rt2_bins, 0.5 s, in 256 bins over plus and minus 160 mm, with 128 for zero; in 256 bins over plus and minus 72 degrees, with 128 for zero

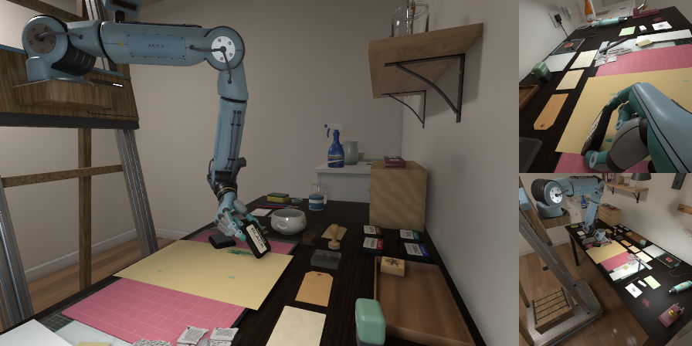R 643 82 67, 77 -8 -63, -10 -99 0, 40, tips 15 8 124, 15 84 125, 6 44 70, -10 41 61, -21 40 56. Camera 943 -510 307, -41 90 -13, 91 41 -3

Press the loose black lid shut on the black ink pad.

0 119 129 110 132 162 129 188 128 128 128 128 128 128 128 128 128 128 128 128 128 128 128
